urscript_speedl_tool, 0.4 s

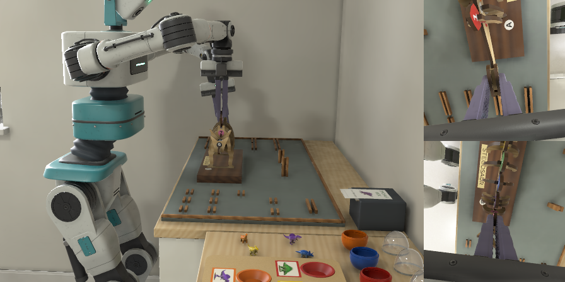R 33 247 1619, 0 100 0, 100 0 -7, 5. L 48 337 1940, 17 99 -1, -98 17 7, 18. Base. Camera 466, 0 20 98, 100 -1 0

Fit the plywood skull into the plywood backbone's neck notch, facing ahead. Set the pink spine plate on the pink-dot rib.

speedl(in_tool([0.000, 0.000, 0.023, 0.00, 0.00, 0.00]), a=5) # right
rq_move(255) # right
speedl(in_tool([0.000, 0.001, 0.008, 0.02, 0.00, 0.00]), a=5) # left
rq_move(255) # left
set_base([0.000, 0.000, 0.000])
